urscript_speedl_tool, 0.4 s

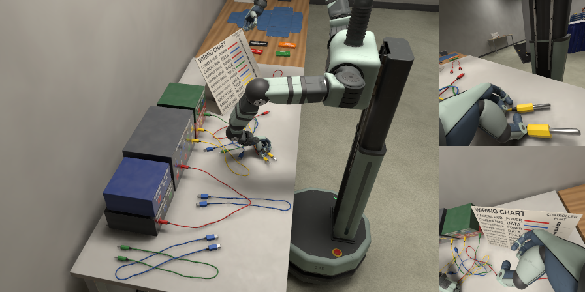R 136 710 1679, -8 53 -85, -56 68 48, 14, tips 14 21 90, 14 58 91, 6 36 62, -8 34 55. L 198 1066 1201, 49 81 -31, -54 0 -84, 12, tips 15 -22 90, 14 -57 92, 6 -37 62, -8 -34 55. Base. Camera 1867, -1 65 76, 100 1 0

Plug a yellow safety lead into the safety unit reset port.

speedl(in_tool([0.000, 0.000, 0.000, 0.00, 0.00, 0.00]), a=5) # right
rq_move(210) # right
set_thumb([0.000, 0.000, 0.000]) # right
set_index([0.000, 0.000, 0.000]) # right
set_middle([0.000, 0.000, 0.000]) # right
set_ring([0.000, 0.000, 0.000]) # right
speedl(in_tool([0.003, 0.001, -0.004, 0.00, 0.00, 0.00]), a=5) # left
rq_move(215) # left
set_thumb([0.000, 0.000, 0.000]) # left
set_index([0.000, 0.000, 0.000]) # left
set_middle([0.000, 0.000, 0.000]) # left
set_ring([0.000, 0.000, 0.000]) # left
set_base([0.000, 0.000, 0.000])
